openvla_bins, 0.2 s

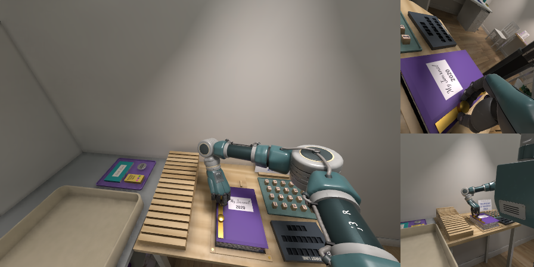R 86 269 565, 0 84 55, 37 51 -78, 21, tips 15 28 125, 24 64 126, 6 63 125, -10 40 66, -21 39 60. Base. Camera 608, 0 -84 -55

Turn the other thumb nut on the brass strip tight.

128 128 127 127 162 150 12 128 137 126 127 127 127 128 128 126 128 128 126 128 128 127 128 128 128
